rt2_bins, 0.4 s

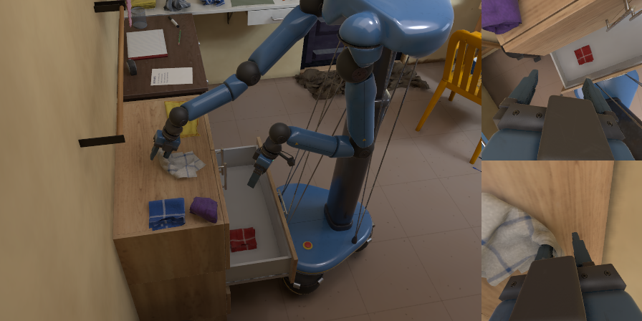R 738 1 848, 45 0 -89, 89 0 45, 40. L 373 200 877, 34 1 -94, -54 -82 -20, 90. Base. Camera 643 1333 2124, -13 -70 -71, -98 17 1

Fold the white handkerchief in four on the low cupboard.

0 120 118 151 132 137 118 161 128 128 128 128 128 128 12 128 128 128
